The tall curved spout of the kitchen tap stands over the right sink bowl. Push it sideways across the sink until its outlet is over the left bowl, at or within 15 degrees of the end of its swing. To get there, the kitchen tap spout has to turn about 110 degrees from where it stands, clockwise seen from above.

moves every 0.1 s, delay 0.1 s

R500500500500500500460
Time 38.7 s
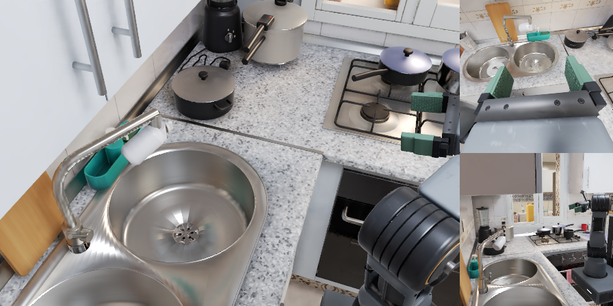C544 R579627403412521542540487591094e556614330

R496501502500500500460
R491503505499500499460
R484505509499499498500
R477506513499498497460
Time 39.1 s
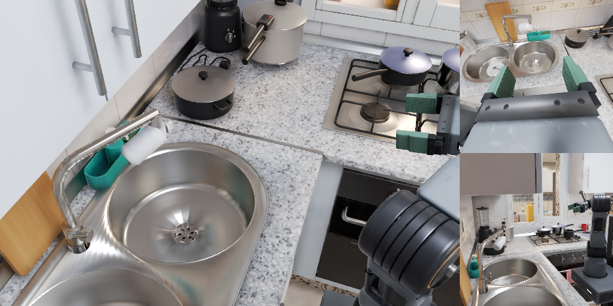C544 R577627404412523542540488591082e556614329

R470509517498498496460
R463511521497498495460
R458512524497498495460
R455513525497498495460
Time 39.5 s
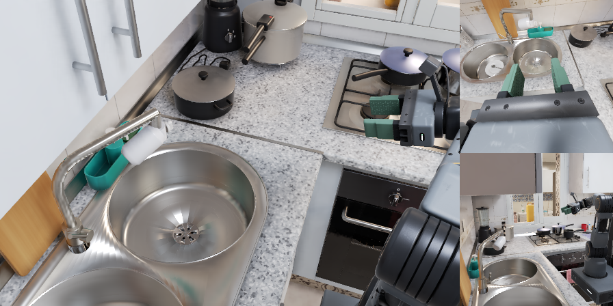C544 R562631412412529538536488593046e559615323

R454514526497498494460
R453514526498498494500
R453513526498498495500
R453513526497497495500
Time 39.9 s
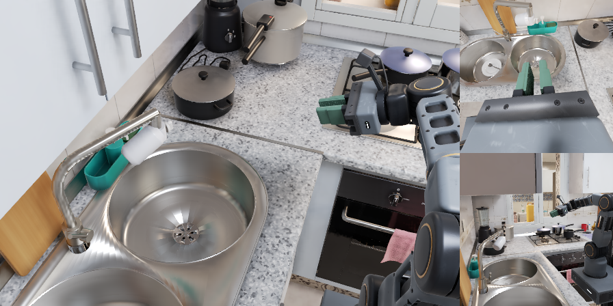C544 R542637423414538533532490594010e570613323

R453513526497497494500
R453514525497498494500
R453513524497498495500
R452513525498498495500
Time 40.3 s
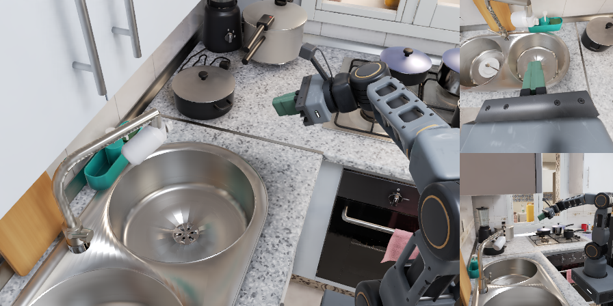C544 R519644435416547527527492596000e575610339

R452514525498498495500
R452513524497498495500
R451513523497497495500
R451513523497497495500
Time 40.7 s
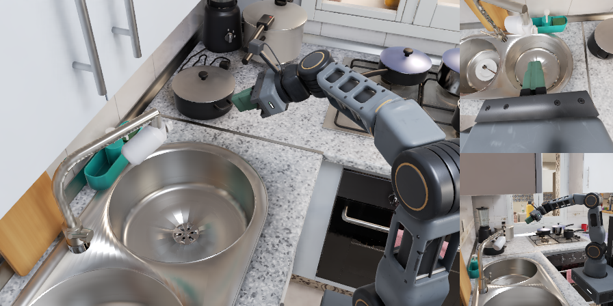C544 R501649444419554522523494597000e572611352

R450513522497498495500
R450512520497498495500
R450513519497498495500
R449513518497498495500
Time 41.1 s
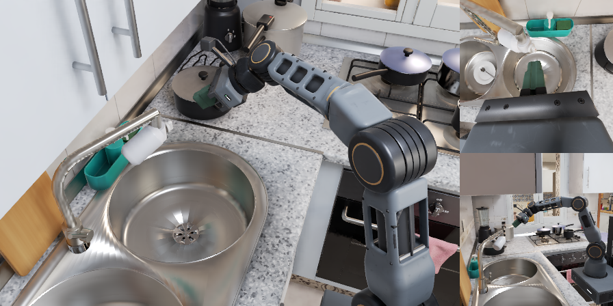C544 R477655454423562516518498598000e557618373

R450511516497498495500
R454510513498498496500
R460508509
R467506506
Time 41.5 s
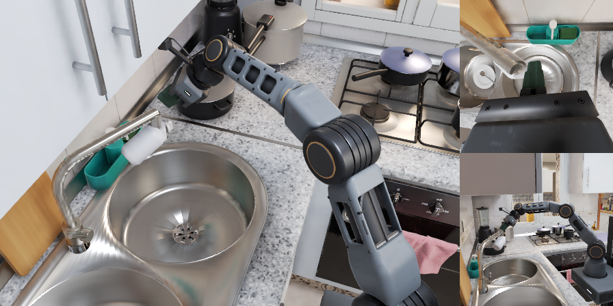C544 R459659459427567511515500599000e547627383

R476504503500500500500
R484503502
R491501501
hold
